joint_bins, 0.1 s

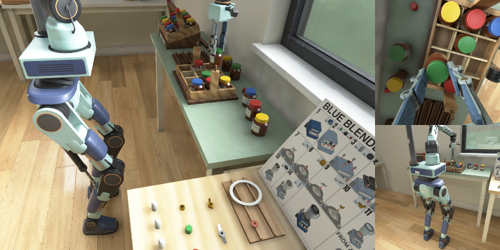R joints -31 52 -45 75 37 67 39, 625 52 964, 0 -1 -100, -83 -56 0, 42. Torso joints 382. Base. Camera 263 -1040 1395, 18 78 -60, 98 -19 4

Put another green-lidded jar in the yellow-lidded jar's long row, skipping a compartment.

129 130 129 129 129 125 127 54 128 128 128 128
